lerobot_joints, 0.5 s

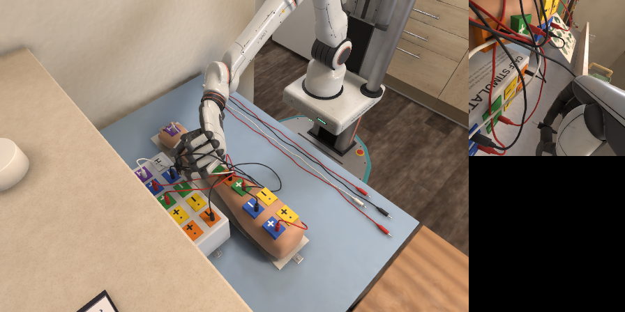R joints 2 18 104 103 44 140, 831 98 220, 96 -8 -26, 8 100 1, 0, tips 24 52 155, 26 77 158, 9 64 88, -14 62 79, -31 60 71. Torso joints 361. Base. Camera 1013 553 860, -39 -48 -79, -74 67 -3
{"j1.pos": 1.7, "j2.pos": 18.4, "j3.pos": 103.8, "j4.pos": 103.3, "j5.pos": 44.4, "j6.pos": 139.6, "grip.pos": 0, "thumb_x.pos": 24.0, "thumb_y.pos": 52.3, "thumb_z.pos": 155.1, "index_x.pos": 26.0, "index_y.pos": 77.5, "index_z.pos": 157.5, "middle_x.pos": 9.5, "middle_y.pos": 64.2, "middle_z.pos": 87.8, "ring_x.pos": -14.4, "ring_y.pos": 61.7, "ring_z.pos": 78.7, "little_x.pos": -31.4, "little_y.pos": 59.8, "little_z.pos": 71.5, "t1.pos": 361.4, "forward.pos": 0.0, "left.pos": 0.0, "turn_left.pos": 0.0}

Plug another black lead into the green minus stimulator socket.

{"j1.pos": 1.8, "j2.pos": 20.8, "j3.pos": 105.2, "j4.pos": 106.8, "j5.pos": 46.9, "j6.pos": 134.1, "grip.pos": 0, "thumb_x.pos": 25.4, "thumb_y.pos": 61.8, "thumb_z.pos": 150.7, "index_x.pos": 28.0, "index_y.pos": 67.6, "index_z.pos": 152.3, "middle_x.pos": 9.5, "middle_y.pos": 64.2, "middle_z.pos": 87.7, "ring_x.pos": -14.5, "ring_y.pos": 61.9, "ring_z.pos": 79.0, "little_x.pos": -31.0, "little_y.pos": 59.8, "little_z.pos": 71.3, "t1.pos": 361.4, "forward.pos": -0.1, "left.pos": 0.0, "turn_left.pos": 0.0}
